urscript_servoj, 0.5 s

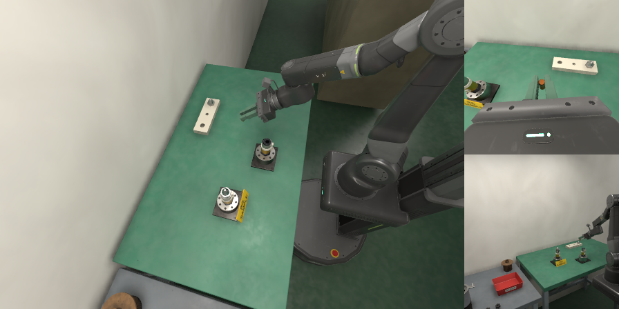R joints 22 19 105 84 31 75, 542 -83 1050, 82 22 -54, 26 -97 0, 12. Torso joints 467. Base. Camera 416 417 1683, 17 -45 -88, -96 -26 -6
servoj([0.3904, 0.3398, 1.8356, 1.4581, 0.5419, 1.3145])
rq_move(227)
set_torso([0.467])
set_base([0.000, 0.000, 0.0000])

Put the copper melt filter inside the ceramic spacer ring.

servoj([0.3979, 0.1478, 2.1106, 1.5838, 0.5509, 1.1557])
rq_move(255)
set_base([0.000, 0.000, 0.0001])
